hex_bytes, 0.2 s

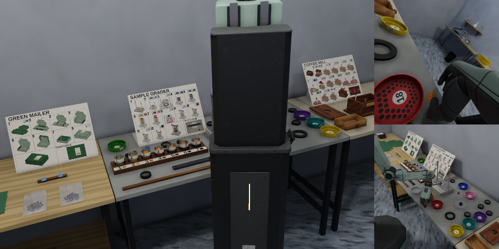R 435 926 1654, 2 100 -2, 83 -3 -56, 24, tips 22 27 129, 22 86 131, 8 52 89, -14 48 80. Base. Camera 957, -3 42 91, 100 6 0

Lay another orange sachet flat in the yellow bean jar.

80A7FD8CA800800800CA1800800800800800800800800800800800800800800800
